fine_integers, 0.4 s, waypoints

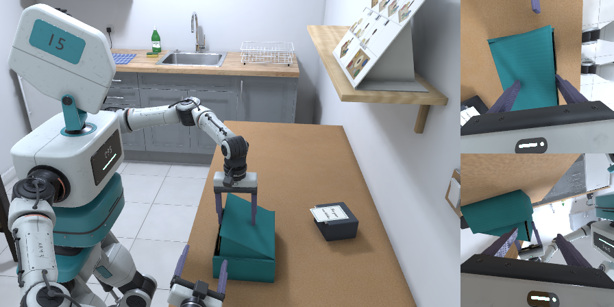R 467 -174 925, 0 100 0, -92 0 39, 105. L 541 -2 932, 4 0 -100, -100 -1 -4, 93. Base. Camera 619 -949 1673, -9 88 -47, 99 11 0
46694,-17406,92486,-9942,14977,14970,10501,54086,-217,93181,-22102,21936,-409,9335,0,0,0

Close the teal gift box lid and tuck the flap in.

46755,-17360,92424,-9954,15004,15041,10501,54062,-218,92778,-22028,21861,-622,9243,-22,1,0
